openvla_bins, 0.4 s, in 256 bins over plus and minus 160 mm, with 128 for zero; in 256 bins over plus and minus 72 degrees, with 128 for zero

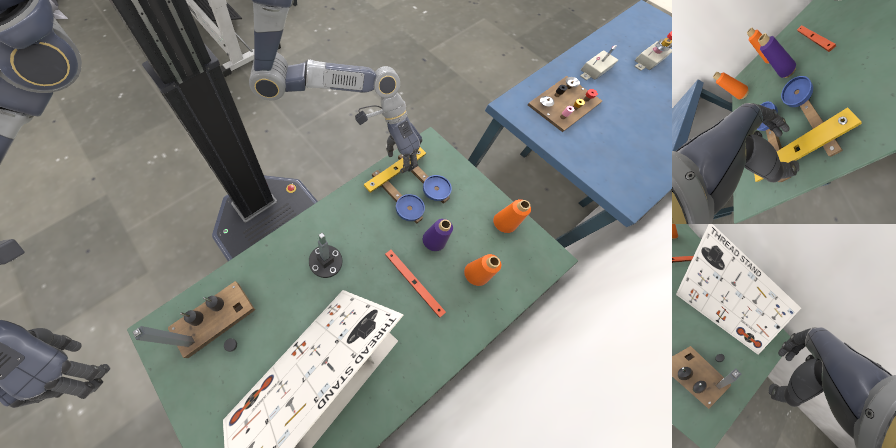R -390 211 510, 1 40 92, 78 56 -26, 48, tips 15 15 124, 24 78 125, 7 78 125, -10 40 66, -22 39 60. L 187 -191 995, 1 40 92, -60 -73 32, 50, tips 15 -15 125, 24 -79 126, 6 -79 126, -10 -40 66, -22 -39 59. Base. Camera 900, -1 -40 -92

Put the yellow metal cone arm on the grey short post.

128 128 128 128 128 128 127 128 128 128 128 128 128 128 128 128 128 128 128 128 128 128 127 133 139 128 128 128 132 128 128 128 128 128 128 128 128 128 128 128 128 128 128 128 128 128 128
